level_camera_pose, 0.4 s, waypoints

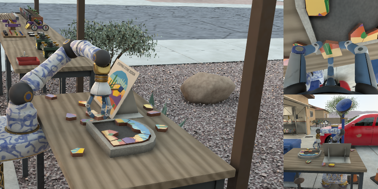R -148 624 1660, 1 99 -15, -22 -14 -96, 49, tips 0 -33 146, 27 16 146, -28 16 146. Base. Camera 709, 2 30 95, 100 -6 0
R463656665501599485478486404049t500500500i500500500m500500500 B500500500

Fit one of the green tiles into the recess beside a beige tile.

R467658656501599484466485407034t500518493i481488492m522485490
